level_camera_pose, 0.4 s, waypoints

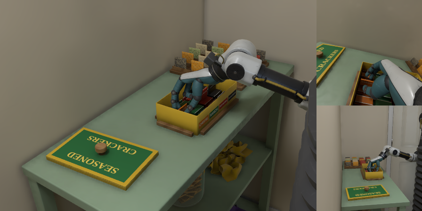R 41 537 905, -37 90 -23, -68 -10 72, 24, tips 15 27 125, 24 66 126, 6 66 125, -10 40 65, -22 39 57. Base. Camera 589, -3 50 86, 100 5 0
R510634476463590477432490572024t500500500i500500500m500500500r500500500l500500500 B500500500

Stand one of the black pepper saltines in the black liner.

R510621476463590477432490572024t500500499m500501500l500500502
